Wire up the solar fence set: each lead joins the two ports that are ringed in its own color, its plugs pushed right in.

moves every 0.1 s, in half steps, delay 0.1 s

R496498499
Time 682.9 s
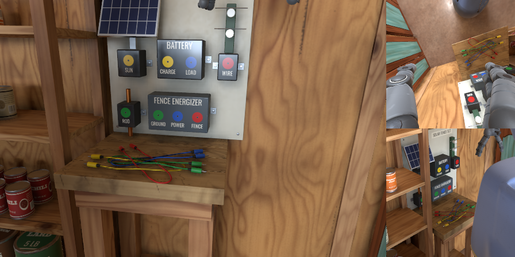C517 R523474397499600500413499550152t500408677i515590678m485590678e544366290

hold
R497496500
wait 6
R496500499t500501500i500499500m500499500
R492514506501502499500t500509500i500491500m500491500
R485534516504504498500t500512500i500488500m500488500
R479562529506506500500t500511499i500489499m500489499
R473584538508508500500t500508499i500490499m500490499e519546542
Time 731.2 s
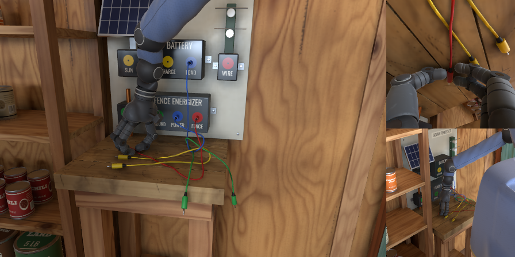C517 R449579444476597502434485426012t500481658i515516660m485516660e527438366

Rt500503500i500495500m500495500
Rt500504500i500494500m500495500
Rt500499500i500495500m500499500
Rt500503498i500497498m500497498
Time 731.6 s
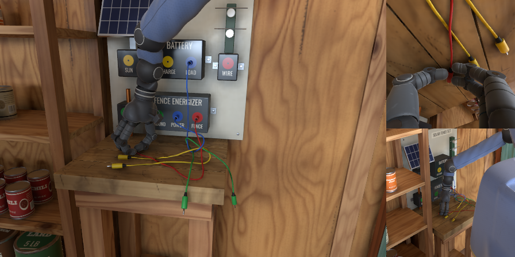C517 R449579443476597502434485426006t500483659i515511661m485512661e527438365

R497500500t500510494i500493495m500491495
Rt500508496i500495497m500494497
hold
Rm500493497
Rt500508496i500495497
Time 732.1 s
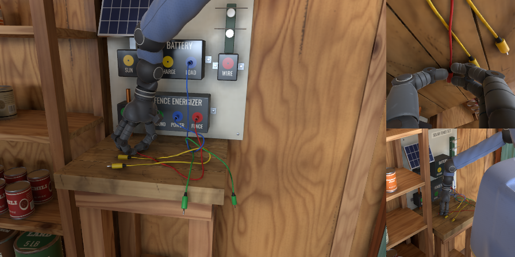C517 R449579444475597502434485426005t500484659i515510660m485512660e527438365

hold
Rt500509495i500494497m500492496
R499498499e493494505
R499486499e496488502
R499470499501504499500t500510494i500493496m500491495
R503440497501510499500
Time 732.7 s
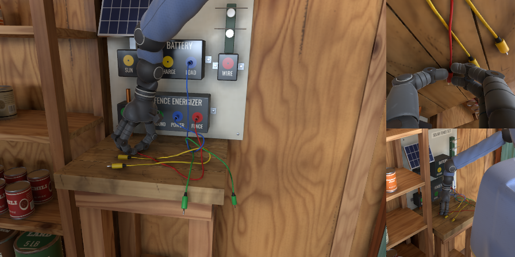C517 R449577444476597502434485426005t500484659i515509660m485512661e527436365

R507416493503516497500t500511494i500492496m500490495
R518402484503522497500
R530400473501526496500t500512493i500491495m500489494e536442452
R542404465501526496500e543442441
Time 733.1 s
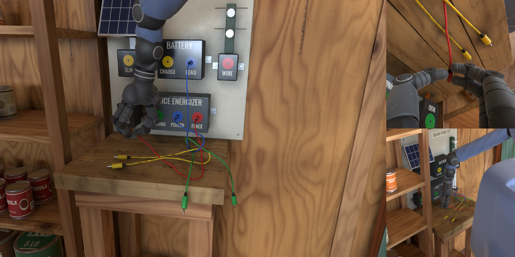C517 R453560441478597508424488436004t500484659i515509660m485512661e534424356

R550410459501526496500t500514492m500488494e546448434
R559418456500526497500e545450430
R564422456500526497500i500490494m500487493
R572426463500526497500t500515491i500489494m500486493
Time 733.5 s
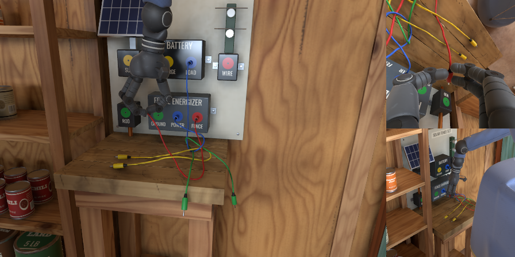C517 R465541433483598513413491452004t500484659i515509660m485512661e544413341

R578428471501526496500
R583432481501526496500e530466435
R587436487500526494500t500517489i500488493m500485491e523466442
R590442496498526496500e519474450
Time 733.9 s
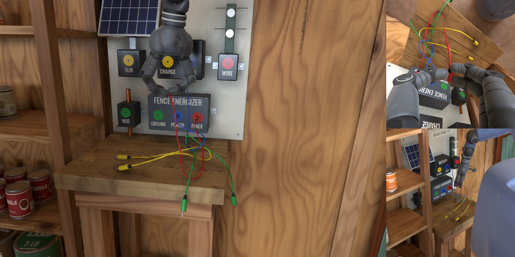C517 R483526427488598517405494469004t500484660i515508660m485512661e551405325

R594446504498526496500e515480457
R594450515500526494500t500518488i500487492m500483490e508482470
R592454527500526494500e502486486
R586462548500526494500e491492510
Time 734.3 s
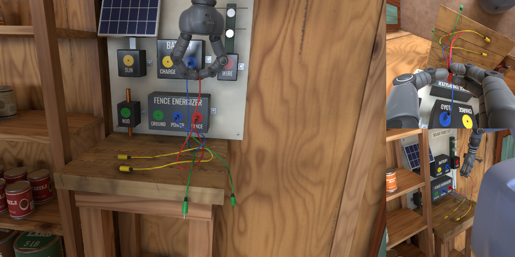C517 R504516429494598519401496488004t500484660i515508660m485512661e553401318

R574474567500526494500t500519487i500486492m500482490e479498535
R555482580500524494500e470500554
R536486579501520493500
R517492561501514493500
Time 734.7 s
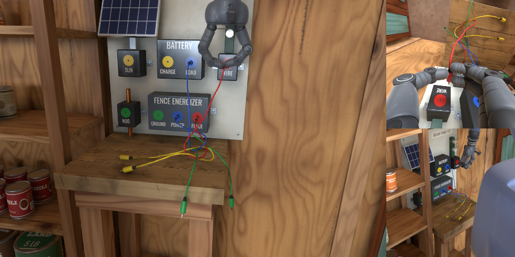C517 R519511444500598519400499507003t500484660i515508660m485512661e548400327

R503496538501508496500t500520486i500485491
R498494517501504499500
hold
R497498500501500499500
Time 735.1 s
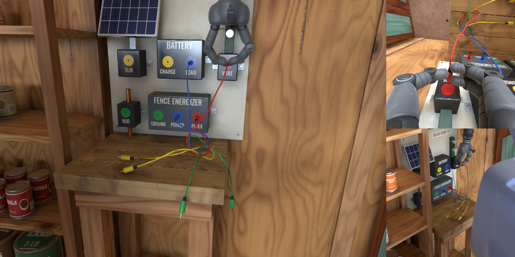C517 R521510451503598519401500512003t500484660i515508660m485512661e545400331

hold
hold
hold
R496496499
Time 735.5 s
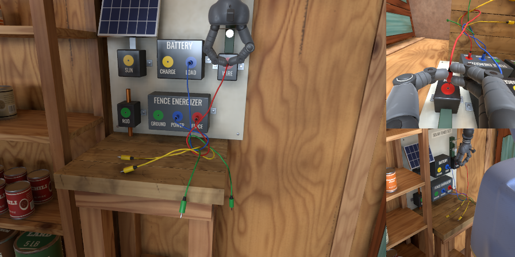C517 R521511451503598519401501512003t500484660i515508660m485512661e545400332

hold
hold
hold
hold
